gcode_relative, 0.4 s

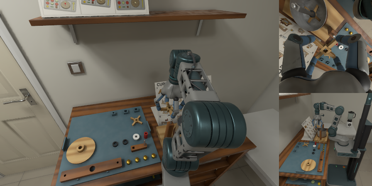R 435 -113 257, 1 0 -100, 15 99 0, 90, tips 0 -55 157, 55 0 157, 0 55 158, -55 0 157. Base. Head -13 38. Camera 24 143 709, 77 -18 -62, -23 -97 0

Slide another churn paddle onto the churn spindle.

G91 G1 X-29.8 Y-73.9 Z35.6 A0.2 B-0.2 C5.7 S75.9
